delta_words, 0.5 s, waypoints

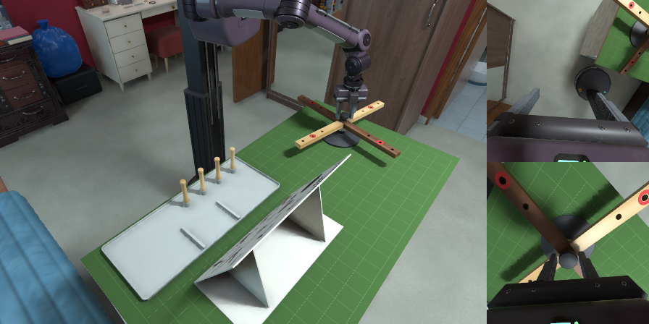R 391 661 1012, 0 100 0, 100 0 3, 42. L 395 400 1463, 0 100 0, -49 0 -87, 110. Base. Camera 761, 0 67 75, 100 0 0

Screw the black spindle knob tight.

R down 1 ccw 59 L right 0 tipaway 0 B500500500
